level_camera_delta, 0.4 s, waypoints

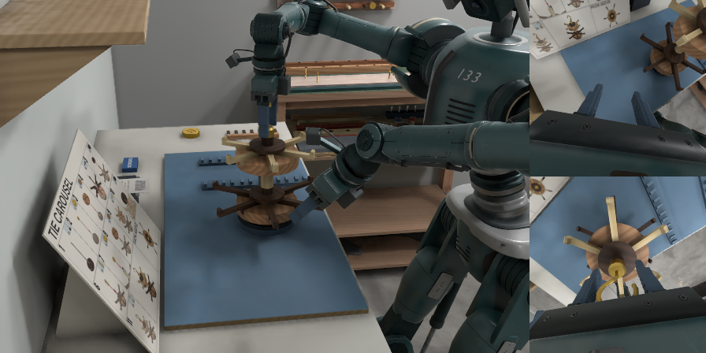R 10 507 1273, 0 100 0, 25 0 97, 61. L 77 560 1002, -52 78 35, 56 1 83, 52. Base. Camera 756, 0 44 90, 100 -1 0

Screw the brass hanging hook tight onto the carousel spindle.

R500500500500402500500 L499501501500501500500 B500500500
